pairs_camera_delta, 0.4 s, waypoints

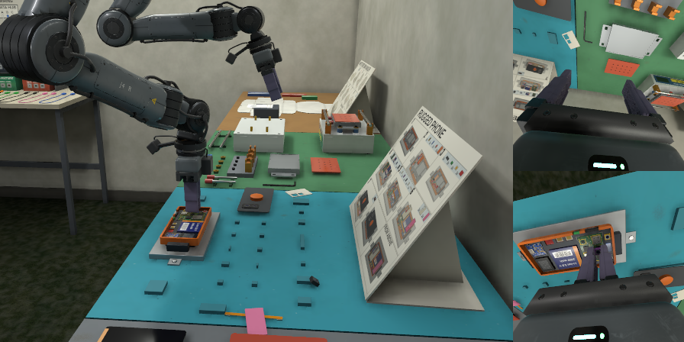R -144 77 1069, 0 95 32, 8 -32 95, 11. L 55 -220 1324, 34 90 27, 7 -31 95, 94. Base. Camera 458, 1 -95 -31

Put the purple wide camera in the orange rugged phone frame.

R: position x=+0 y=+5 z=+2 grip=-11 | L: position x=+0 y=+0 z=+0 rotation rx=-0.1 ry=+0.0 rz=+0.0 | base forward=+0 left=+0 turn_left=+0.0
